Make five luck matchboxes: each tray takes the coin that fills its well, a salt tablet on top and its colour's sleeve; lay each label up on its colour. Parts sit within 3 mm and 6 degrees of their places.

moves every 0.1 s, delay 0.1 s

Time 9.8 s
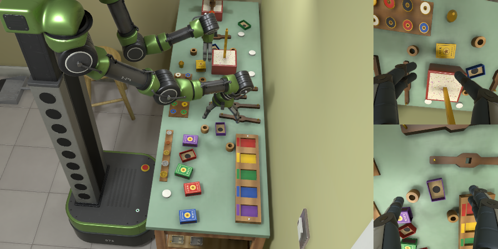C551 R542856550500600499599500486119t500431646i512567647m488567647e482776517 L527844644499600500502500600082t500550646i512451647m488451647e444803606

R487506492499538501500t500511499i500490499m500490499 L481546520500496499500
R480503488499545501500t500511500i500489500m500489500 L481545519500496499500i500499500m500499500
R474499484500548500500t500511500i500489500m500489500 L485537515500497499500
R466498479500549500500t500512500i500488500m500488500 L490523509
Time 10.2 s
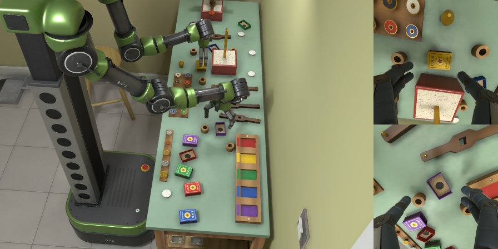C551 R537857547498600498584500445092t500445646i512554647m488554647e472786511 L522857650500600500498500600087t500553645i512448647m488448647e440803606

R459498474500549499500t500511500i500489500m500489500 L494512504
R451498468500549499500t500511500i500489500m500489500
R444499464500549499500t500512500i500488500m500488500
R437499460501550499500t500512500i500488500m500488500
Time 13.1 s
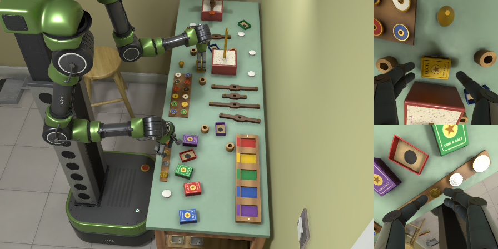C551 R482865513500600500444500417027t500477645i512521646m488521646e387798489 L521865651500600500497500600079t500548645i512452647m488452647e440803606

R500507500t500504500i500496500m500496500 Lt500495500i500505500m500505500
Rt500504500i500496500m500496500 Lt500495500i500505500m500505500
R499501500t500504500i500495500m500495500 Lt500495500i500505500m500505500
Rt500504500 Lt500495500i500505500m500505500
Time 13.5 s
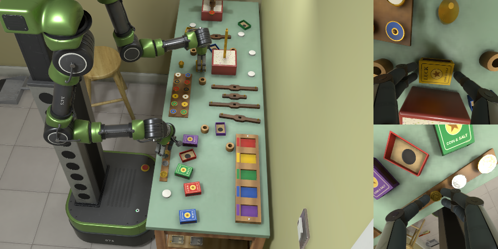C551 R482867513500600500444500417019t500481645i512517646m488517646e388799489 L521868651500600500497500600068t500543645i512458647m488458647e440803606

Rt500504500i500496500m500496500 Lt500495500i500505500m500505500
Rt500504500i500495500m500495500 Lt500495500i500505500m500505500
Rt500504500 Lt500500501i500501500m500501500
Rt500504500i500495500m500495500 Lt500496500i500502500m500502500
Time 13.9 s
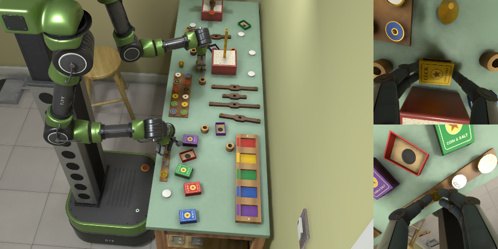C551 R482867513500600500444500417009t500486645i512512646m488512647e388799489 L521868651500600500497500600062t500540646i512461647m488461647e440803606

Rt500504500i500495500m500495500 Lt500492499i500505500m500505500
Rt500499500i500495500m500499500 Lt500488498i500507499m500507499
Rt500503499i500498499m500498499 Lt500490498i500508499m500508499
Rt500506497i500496497m500495497 Lt500490498i500509499m500510499
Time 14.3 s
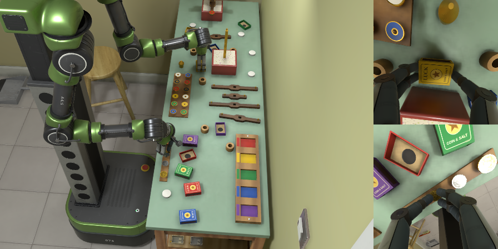C551 R482867513500600500444500417006t500486646i512509647m488510647e388799489 L521868651500600500497500600054t500535645i512464646m488464646e440803606

Rt500511496i500494497m500493497 Lt500491499i500509499m500509499
Ri500494497 Lt500490499i500509499m500509499
Rt500510496 Lm500508499
Li500507499
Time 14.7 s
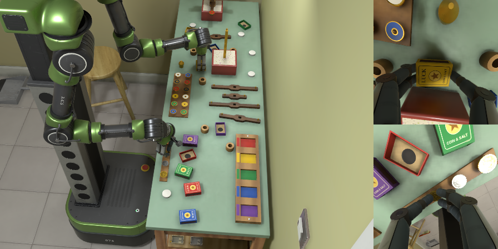C551 R482867513500600500444500417006t500487645i512510647m488511647e388799489 L521868651500600500497500600052t500535645i512466646m488465646e440803606

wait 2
R499493500 L499487500
R500487499499501500500 L499476500
R506483499500506499500 L499476499
R515483498500512500500
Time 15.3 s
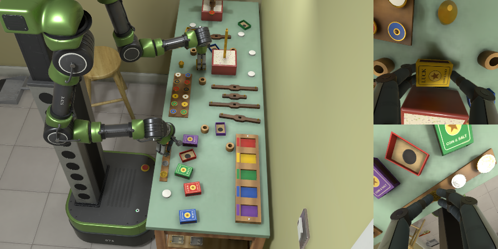C551 R483864513500600500443500418006t500487645i512510647m488511647e387798489 L521863651500600500497500600052t500535645i512466646m488466646e440803606

R528485497500522500500 L499493499
R539488495500530500500
R545494495500535499500
R545499495500535499500
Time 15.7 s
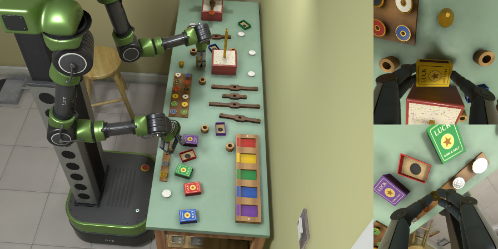C551 R493860511500600500422500437006t500487645i512510647m488511647e394801489 L521862651500600500497500600052t500535645i512466646m488466646e440803606

R538503496500530499500 L499499500
R529505497500523499500
R518505498500515499500
hold
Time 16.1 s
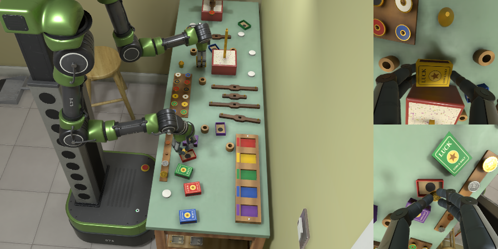C551 R504862510500600500408500461006t500487645i512510647m488511647e402802490 L521862651500600500497500600052t500535645i512466646m488466646e440803606

hold
R500500500
hold
hold
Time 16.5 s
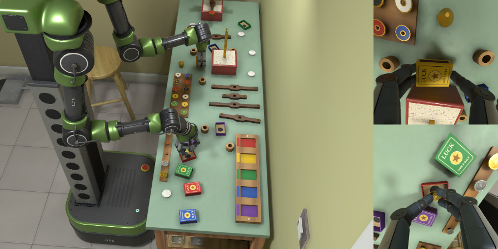C551 R505862510500600500407500464006t500487645i512510647m488511647e403803490 L521862651500600500497500600052t500535645i512466646m488466646e440803606

R499507500
R499513500
R499516500
R499514500
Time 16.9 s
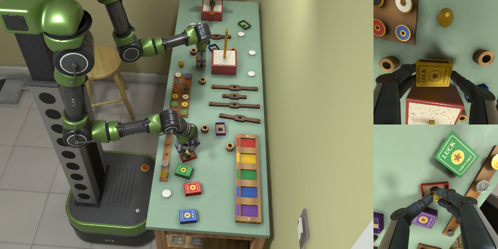C551 R504865510500600500407500464006t500487645i512510647m488511647e403803490 L521862651500600500497500600052t500535645i512466646m488466646e440803606

R499508500500500500500
R499504499
hold
hold
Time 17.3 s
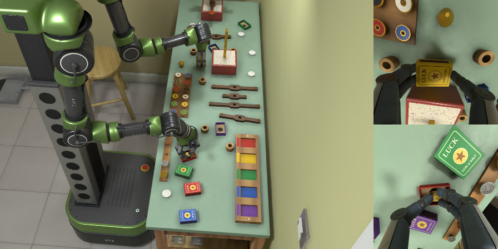C551 R504867510500600500407500464006t500487645i512510647m488511647e403803490 L521862651500600500497500600052t500535645i512466646m488466646e440803606

hold
R499500500500499500500
R499500500500498500500t500507497i500496498m500495498
Rt500501499i500501499m500500499
R499498500t500498500i500505500m500504500
R499490500500500500500t500497500
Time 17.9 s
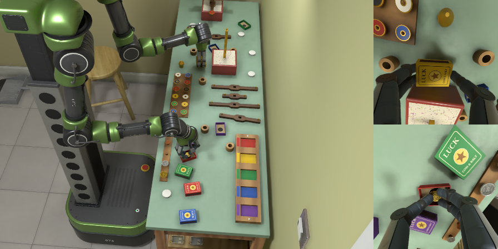C551 R504868510500600500407500462007t500487645i512510646m488511647e403803490 L521862651500600500497500600052t500535645i512466646m488466646e440803606

R499483500500502500500
R499483500
hold
hold
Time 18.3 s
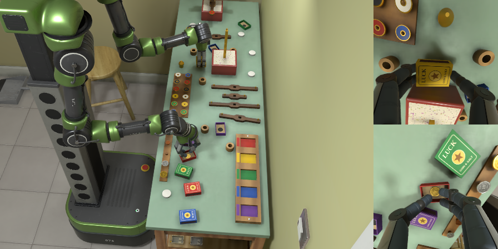C551 R504863510500600500407500463013t500484645i512515647m488515647e403803489 L521862651500600500497500600052t500535645i512466646m488466646e440803606

hold
hold
R495494488500494500500t500496500i500504500m500504500 L497493487502493496500
R489489475500487500500t500487500i500513500m500513500 L495487473503485492500
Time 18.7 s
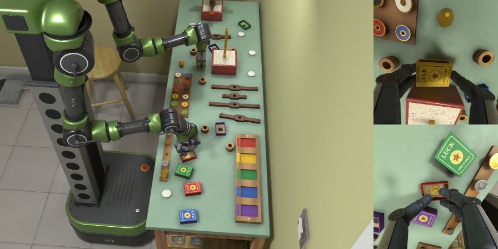C551 R504863510500600499407500463015t500484645i512515647m488515647e403803490 L521861650501600500496500600052t500535645i512466646m488466646e439803606

R479486455500479500500t500485500i500515500m500515500 L491481452504474485500
R471487438500474500500 L489479436502465479500
R467490427500473500500 L488479425498459475500
R465495423500474499500 L489482422493457474500
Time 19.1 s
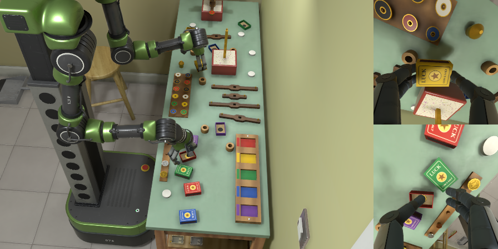C551 R497859493499600500419499442043t500469645i512529647m488529647e397801495 L519855633519598506465501593052t500535645i512466646m488466646e429804602

R466501424500475499500 L491486422486457475500
R468507428500476500500 L493489423481458476500
R473511440500479500500 L496492424475459480500
R480512455500483500500 L498494424470460483500
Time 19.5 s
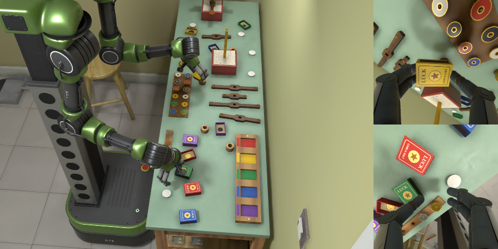C551 R487860471501600500436500423044t500469645i512530647m488530647e402802503 L518851609542590505431529567052t500535645i512466646m488466646e421804603

R487509472500489500500 L501495425466460489500
R493505486 L504497426464461495500
L508498426464461502500
R498501499499499501500 L511500427465461508500
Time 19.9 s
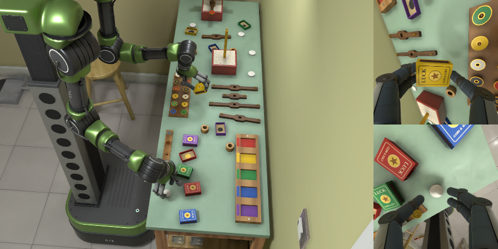C551 R484862464501600501444501417044t500469645i512530647m488530647e406803503 L519850586551586494416551518052t500535645i512466646m488466646e421804604

L513502426469460514500
L515503427472459519500
L515505426477458523500
L515506425481457525500
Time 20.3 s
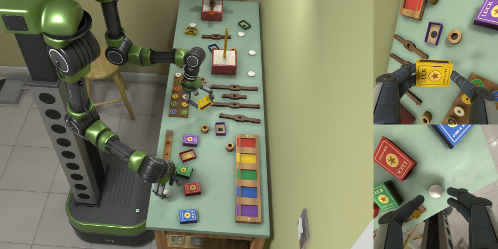C551 R484863464500600500444500417044t500469645i512530647m488530647e406803503 L523852564541591488413535466052t500535645i512466646m488466646e434804601

L514507424486456526500
R499499500 L514507423490455526500
L513508421493453525500
L512509419496452523500
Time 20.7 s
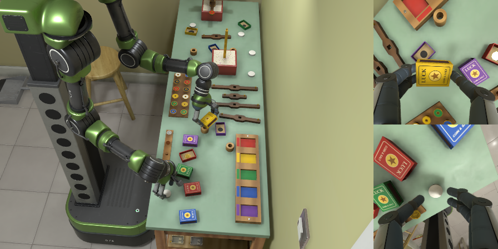C551 R484863464500600500444500417044t500469645i512530647m488530647e406803503 L527855540520598492433508426052t500535645i512466646m488466646e449801593

L510510419499452519500
L509510422501454515500
L507510433502461511500
L505509448501469507500
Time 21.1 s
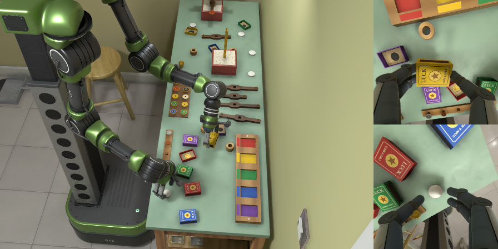C551 R484863464500600500444500417044t500469645i512530647m488530647e406803503 L530858517503600500476500403052t500535645i512466646m488466646e460796581

L503506467500480503500
L502503483
hold
hold
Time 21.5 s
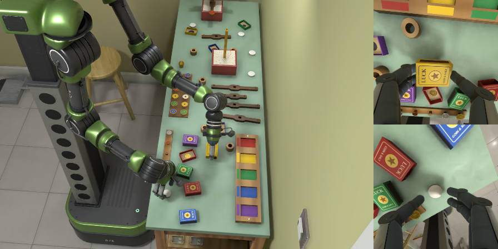C551 R484863464500600500444500417044t500469645i512530647m488530647e406803503 L530860508500600500493500400052t500535645i512466646m488466646e463794577

hold
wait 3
L500500502
hold
Lt500489498i500506500m500506500
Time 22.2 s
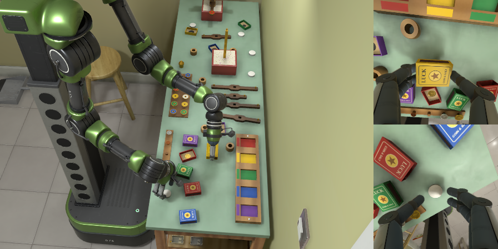C551 R484863464500600500444500417044t500469645i512530647m488530647e406803503 L531860508500600500493500400052t500535645i512466646m488466646e463794577

hold
L499499501
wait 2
R499508501t500505500i500495500m500494500 L499504501495500500500
R499516501 L499509501490500500500
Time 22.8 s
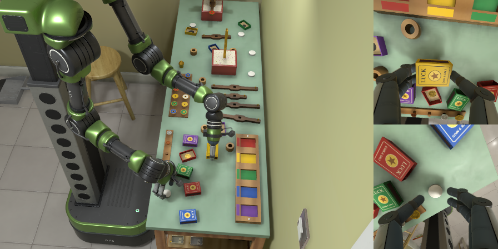C551 R484863464500600500444500417043t500469645i512530647m488529647e406803503 L531860508500600499493499400052t500534645i512465646m488465646e463794577

R499519501i500495500 L499517502
R499515501t500504500i500495500m500494500 L500522502493500500500
R499509501t500504500i500495500m500494500 L499522501
Rt500504500i500495500m500494500 L499518501
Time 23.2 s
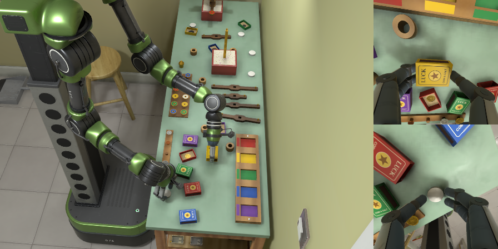C551 R484868464500600500444500417030t500475645i512523647m488522647e406803502 L531866508500600491493491401052t500534645i512465646m488465646e462795579

Rt500504500i500495500m500494499
Rt500504500i500495500m500494499 L499505501
Rt500504500i500495500m500494500
Rt500504500i500495500
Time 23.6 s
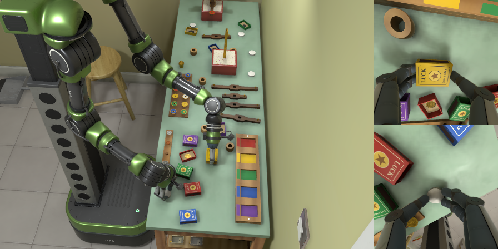C551 R484869464500600500444500417020t500480645i512518647m488515646e406803502 L531869508500600490493490401052t500534645i512465646m488465646e463794579

Rt500504500i500495500m500496500
Rt500504500i500495500m500500499
Rt500499500i500495500
Rt500501500i500499500m500498500
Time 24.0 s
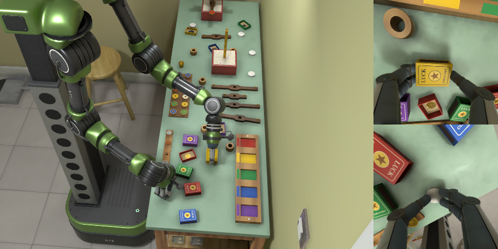C551 R484869464500600500444500417015t500482646i512513647m488514646e406803502 L531869509500600490493490401052t500534645i512465646m488465646e463794579

R499486500t500505498i500496498m500495499 Lt500495499i500504500m500504500
R500463501t500508497i500495497m500493498 L499498500t500501500i500501500m500501500
R500453501t500506498i500496498m500494498 Lt500502500i500499500m500498500
R499462501t500507498i500495498 Lt500502500i500497500m500497500
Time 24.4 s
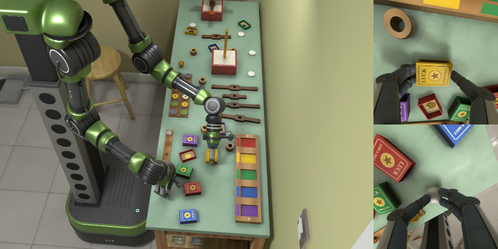C551 R484859464500600500444500417015t500482645i512514647m488514647e406802503 L531869508500600490493490401056t500537645i512464646m488464646e463794579

Rt500508497i500494497m500493497 L499498502t500503500i500495500m500496500
Rt500509497 Lt500508500i500491500m500491500
Ri500493498 L500495503t500511500i500489500m500490500
Ri500493498 L500490504i500492500m500492500
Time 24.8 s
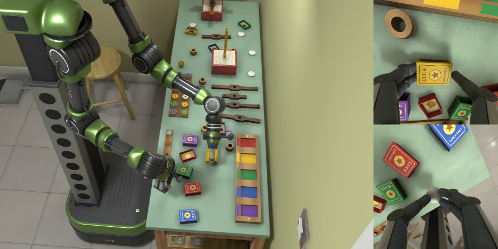C551 R484856464500600500444500417015t500482645i512514646m488514647e406802503 L531869509500600490493490401069t500543645i512457647m488457647e463795579

Rm500492498 L499484504t500505500i500496500m500496500
R499499501m500492497 L499478503
L499473502
Rt500510496 L500469501
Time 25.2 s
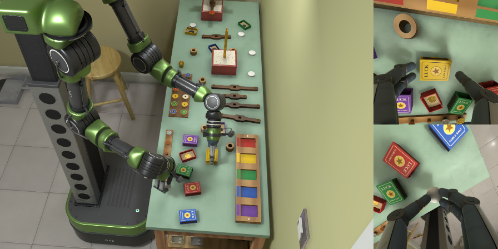C551 R484856464500600500444500417015t500482645i512513647m488514647e406802503 L531863509500600490493490401078t500548645i512453647m488453647e461795580

Rm500491497 L500472501
L499481501
Ri500492497
hold
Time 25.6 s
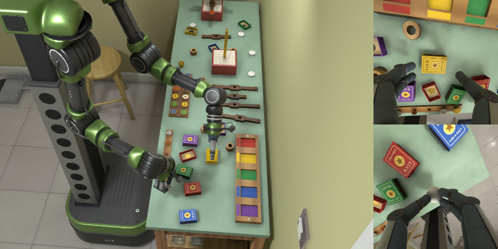C551 R484856464500600500444500417015t500482645i512514647m488514647e406802503 L531856510500600490493490401078t500548645i512453647m488453647e461796581

L499498500
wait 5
R500499501
hold
hold
R499499501
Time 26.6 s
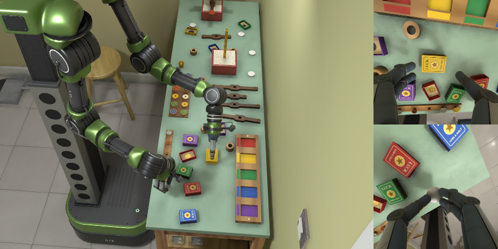C551 R484856464500600500444500417015t500482645i512514647m488514647e406803503 L531856509500600490493490401078t500548645i512453647m488453647e461796581

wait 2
R499498501
Re501504499 L499499501e501504499
Re501509499 Le501509500
Re501515499 L499498501e501515500
Re502520499 Le501519500
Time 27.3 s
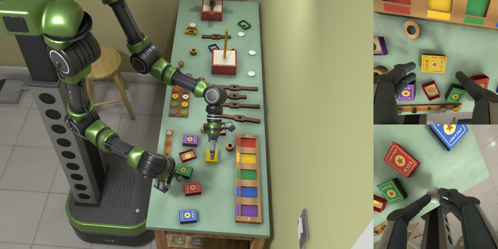C551 R484856464500600500444500417015t500482645i512514647m488514647e406805503 L531856509500600490493490401078t500548645i512453647m488453647e460798581

Re502524498 Le501523499
Re503526498 Le502525499
Re504527497 Le502525499
Re504526497 Le503524498
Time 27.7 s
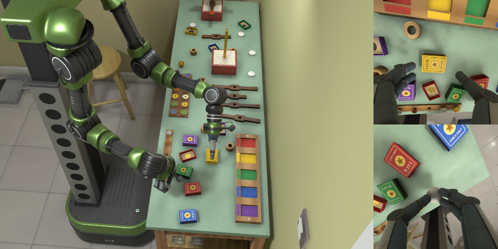C551 R484856464500600500444500417015t500482645i512514647m488514647e406812502 L531856509500600490493490401078t500548645i512453647m488453647e460805581

Re504524497 L499500501e503522498
Re504521497 Le503518499
R499500500
Re502510498 Le502508498
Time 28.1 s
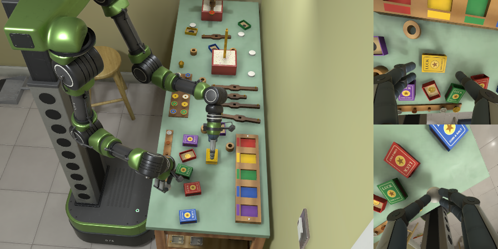C551 R484855464500600500444500417015t500482645i512514647m488514647e407819502 L531856509500600490493490401078t500548645i512453647m488453647e461812581

hold
R499500501
hold
hold
